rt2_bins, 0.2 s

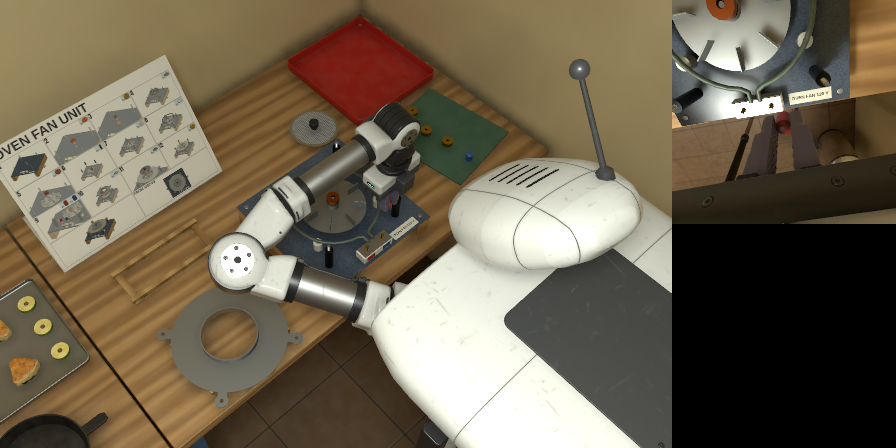R 525 -138 182, 1 -1 -100, 6 -100 1, 15. Base. Camera -26 486 1311, 42 -37 -83, -66 -75 0

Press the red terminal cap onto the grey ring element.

0 121 159 119 127 127 122 255 128 128 128
